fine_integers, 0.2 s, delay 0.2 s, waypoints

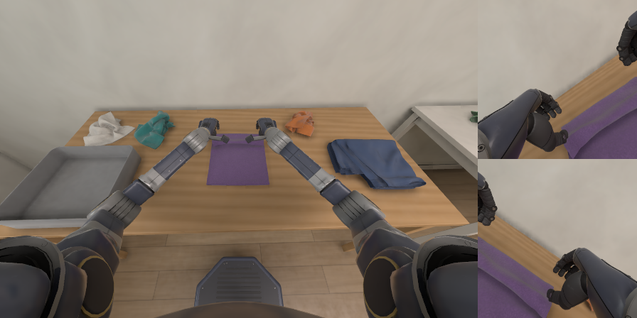R 698 -101 891, 46 11 -88, 88 6 47, 33, tips 15 23 125, 21 71 125, 4 71 126, -13 71 121, -28 73 109. L 697 111 891, 46 -11 -88, -88 6 -47, 33, tips 15 -23 124, 21 -71 125, 4 -71 126, -12 -71 121, -28 -73 109. Base. Head 0 52. Camera 110 0 1426, 62 0 -79, 0 -100 0
69803,-10105,89122,18975,20683,5928,3298,1459,2276,12475,2086,7051,12526,421,7097,12554,-1251,7105,12147,-2776,7293,10918,69741,11058,89052,-18924,20739,-5839,3331,1523,-2257,12409,2128,-7103,12518,372,-7071,12563,-1248,-7125,12142,-2776,-7314,10931,0,0,0,-16,9021

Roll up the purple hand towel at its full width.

69878,-10112,88312,19518,21207,5082,4465,1459,1676,12475,2086,7651,12526,421,7697,12554,-1251,7705,12147,-2776,7893,10918,69832,11065,88138,-19378,21361,-5014,4498,1523,-1657,12409,2128,-7703,12518,372,-7672,12463,-1248,-7726,12142,-2776,-7915,10931,-17,-56,3,5,9022
